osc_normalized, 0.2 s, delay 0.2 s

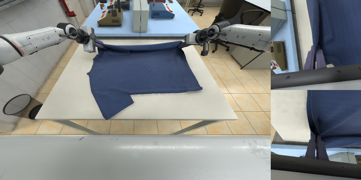R 760 -329 859, 70 14 -70, -10 99 10, 5. L 757 218 859, 65 -35 -68, -72 1 -69, 4. Base. Head 0 57. Camera 140 0 1232, 55 0 -84, 0 -100 0

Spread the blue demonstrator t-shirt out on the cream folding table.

[0.055, 0.001, -0.053, 0.000, 0.000, 0.000, 0.95, 0.052, 0.002, -0.053, 0.000, 0.000, 0.000, 1.00, 0.000, 0.000, 0.000, 0.000, 0.000]
